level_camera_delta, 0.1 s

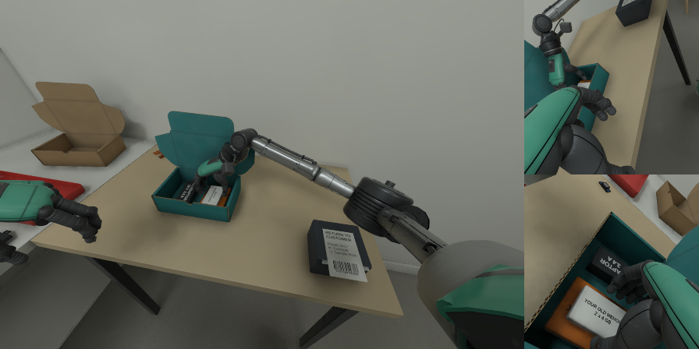R -135 409 410, 0 100 0, -99 0 13, 59, tips 15 9 125, 22 83 126, 4 84 125, -13 84 122, -28 86 109. L -317 287 151, 0 100 0, -85 0 -53, 69, tips 15 -5 124, 24 -89 125, 7 -89 125, -10 -40 66, -22 -39 60. Base. Head -21 29. Camera 454, 4 62 78, 100 -6 0

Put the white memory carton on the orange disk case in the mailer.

R500463500500500500501t500500500i500500500m500500500r500500500 L500500500500500500499t500500500i500500500m500500501r500500500l500500500 B500500500 E500500
